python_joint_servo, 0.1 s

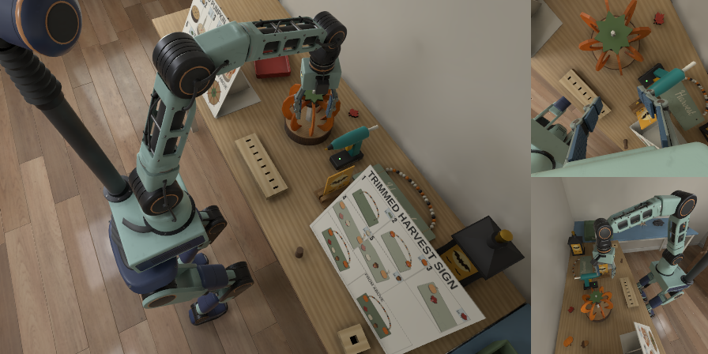R joints -5 19 1 88 0 72 -60, 525 50 235, 1 0 -100, 91 -40 1, 78. Torso joints 285. Base. Camera 88 -495 1061, 22 43 -87, 89 -45 0
arm.servo_j([-0.095, 0.336, 0.010, 1.543, -0.008, 1.252, -1.047])
arm.gripper.move(0.078)
torso.move(0.285)
base.move(0.000, 0.000, 0.000)

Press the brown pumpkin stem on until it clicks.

arm.servo_j([-0.042, 0.261, -0.031, 1.688, 0.004, 1.184, -1.013])
arm.gripper.move(0.075)
